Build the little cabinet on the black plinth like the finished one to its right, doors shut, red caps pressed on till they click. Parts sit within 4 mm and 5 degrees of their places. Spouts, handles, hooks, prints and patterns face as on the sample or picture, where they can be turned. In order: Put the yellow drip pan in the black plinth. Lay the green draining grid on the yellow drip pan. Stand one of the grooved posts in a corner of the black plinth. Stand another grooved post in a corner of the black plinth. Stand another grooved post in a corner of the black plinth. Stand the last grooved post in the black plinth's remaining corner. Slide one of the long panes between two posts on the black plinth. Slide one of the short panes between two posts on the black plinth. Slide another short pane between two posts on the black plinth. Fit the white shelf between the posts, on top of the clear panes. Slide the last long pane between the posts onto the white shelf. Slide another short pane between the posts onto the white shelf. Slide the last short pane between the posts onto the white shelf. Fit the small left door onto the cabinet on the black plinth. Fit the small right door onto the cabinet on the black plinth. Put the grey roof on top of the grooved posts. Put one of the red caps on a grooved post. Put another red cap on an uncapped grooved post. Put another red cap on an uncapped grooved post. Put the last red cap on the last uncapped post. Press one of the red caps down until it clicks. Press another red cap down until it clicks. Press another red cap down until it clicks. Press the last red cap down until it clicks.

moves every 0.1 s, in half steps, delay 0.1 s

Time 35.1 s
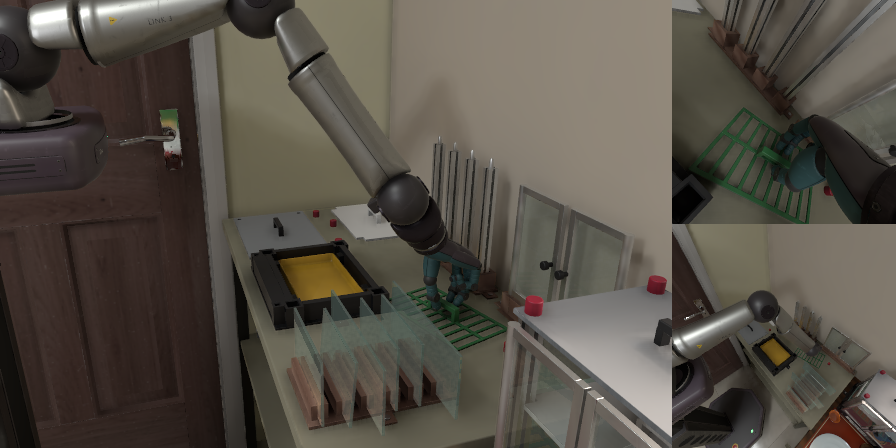C521 R547620471500600499584500554021t515529625i523565625m505565626r490540566l478539559e473499470

Rt500507500i500496500
Ri500496500
Rt501506499i499496500
Rt501509498i499496500m499497499
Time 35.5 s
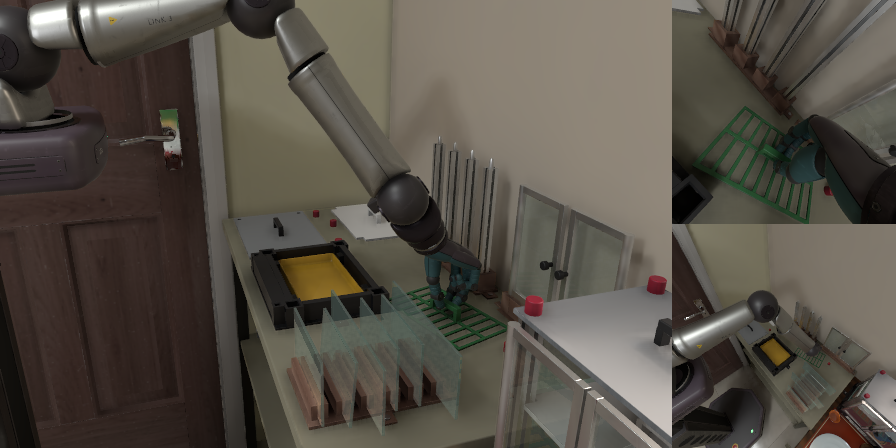C521 R547620471500600499584500554009t515537625i522560626m504561626r490540566l478539559e473499470

Rt500510497i499496500m499496498
hold
Rt499508497i500494499m500495497
Rm501494497
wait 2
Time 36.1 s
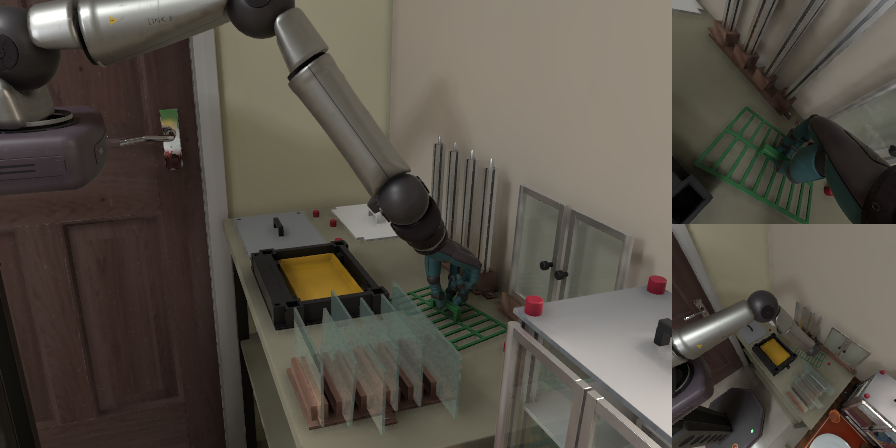C521 R547620471500600499584500554007t515537625i521559627m503560625r490540566l478539559e473499470

R498486498
R496470500
R493438507500502500500
R485416515500506500500
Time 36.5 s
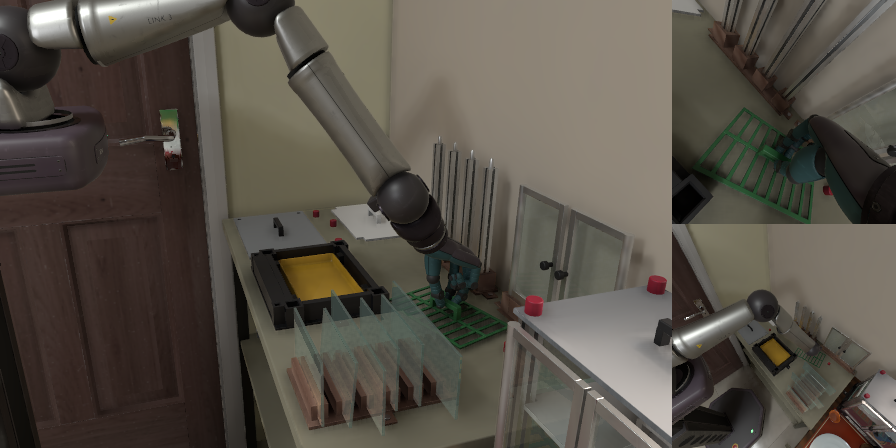C521 R547619471500600499584500554008t514537625i521559627m504559625r490540566l478539559e472498470

R465414535500510500500
R443428558502512500500
R419452580502514500500
R400472590502516500500e456430564
